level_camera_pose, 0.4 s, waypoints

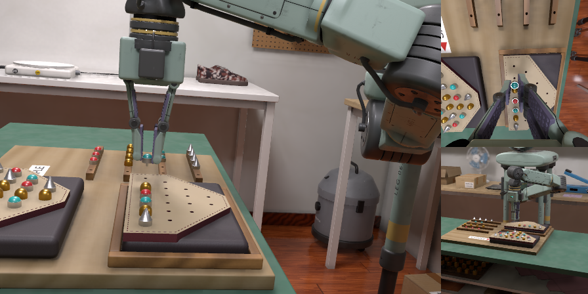R -88 153 659, 0 100 0, 99 0 11, 13. Camera 258, 2 21 98, 100 -9 0
R478538415500600500599500511013

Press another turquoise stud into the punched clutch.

R478540415500600500599500511000
